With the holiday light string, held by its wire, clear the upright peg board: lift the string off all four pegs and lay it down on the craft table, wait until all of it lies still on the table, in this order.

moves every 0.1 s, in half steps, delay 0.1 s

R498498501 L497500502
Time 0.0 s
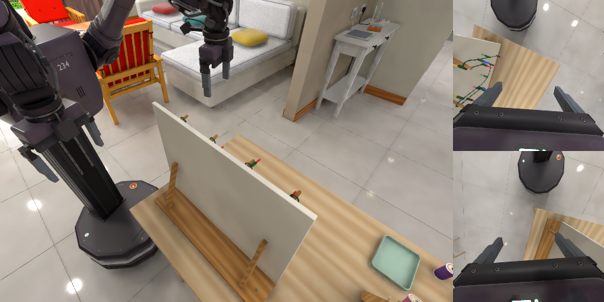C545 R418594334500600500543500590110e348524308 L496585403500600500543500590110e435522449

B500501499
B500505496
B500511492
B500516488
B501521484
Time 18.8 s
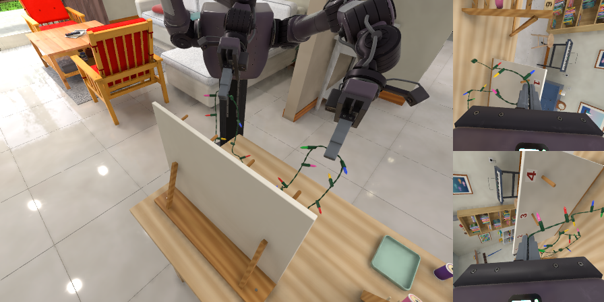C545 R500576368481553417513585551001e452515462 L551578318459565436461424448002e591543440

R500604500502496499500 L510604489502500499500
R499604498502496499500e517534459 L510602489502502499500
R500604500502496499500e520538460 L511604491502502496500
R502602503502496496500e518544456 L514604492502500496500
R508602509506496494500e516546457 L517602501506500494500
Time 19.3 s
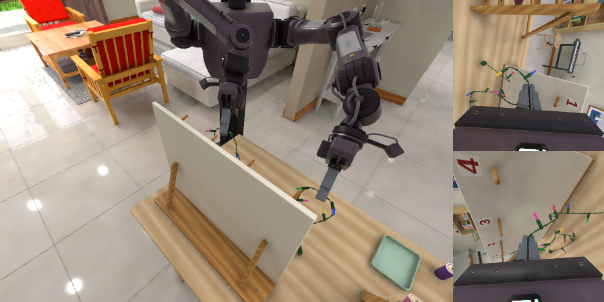C545 R501606367485554417512584553001e455524451 L554607314460567438459426446002e594555436

R516600518510496494500e515546460 L525600510508502490500
R526594531515494491500e511544465 L534594524510502487500
R538588542519494486500e506540471 L544588537515502482500e498534492
R545580554524494485500e503538475 L552580550520502479500e500530496
R551574560527492483500e500536477 L556574557521502477500e501520497
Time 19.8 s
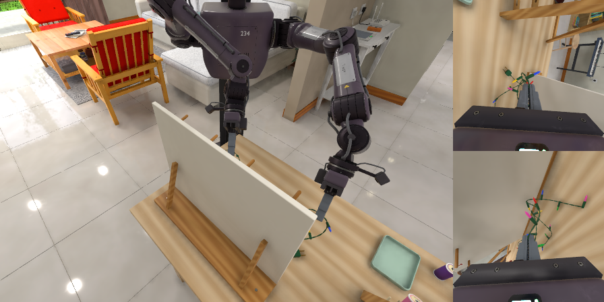C545 R508633374494566425516574565001e459535442 L564634319468578446450438440002e594565434

R555568563528492480500 L558568560522502475500e501516497
R556564564528492480500 L559566565524500474500e495516496
R556564564529492482500 L559564565524500474500e494524494
R556564564529492482500 L559564565522502475500e490528495
R553562559527494483500 L554564558521502477500e489530490
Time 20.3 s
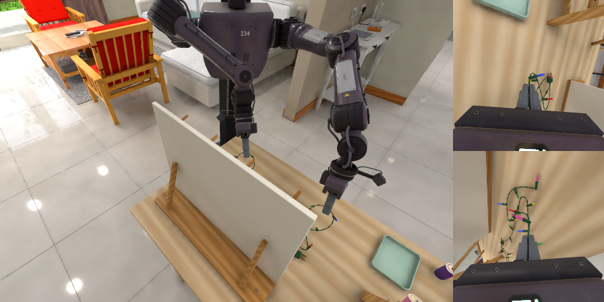C545 R524652392512583446522551583001e459544436 L581653335488593465437465430002e597569434

R546562552522494486500 L549562552519502481500e485536491
R533558538514496489500 L533556538512502488500
R518552526507498493500 L518552526505500492500
R508536514 L509536515
R502520508 L502520508
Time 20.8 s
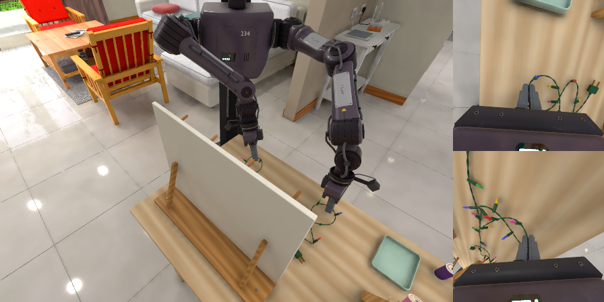C545 R534668402522589460523536591001e461557431 L591670346499597476433482428002e597576434

R498508504 L500506504500500500500
hold
hold
L498498504
hold
